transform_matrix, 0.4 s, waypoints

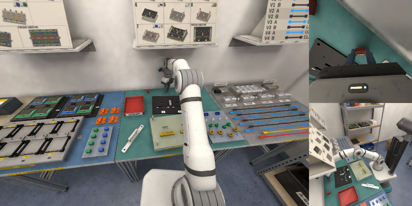R 737 92 32, 0 0 -100, 78 -63 0, 31. Base. Camera 7 155 549, 73 4 -68, 6 -100 0
matrix: 0.626 0.780 -0.002 0.737 0.780 -0.626 0.005 0.092 0.002 -0.005 -1.000 0.032; gripper: 0.031
base: 0.000 0.000 0.000

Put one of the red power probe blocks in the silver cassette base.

matrix: 0.808 0.589 0.001 0.597 0.589 -0.808 0.006 0.056 0.004 -0.005 -1.000 0.065; gripper: 0.000
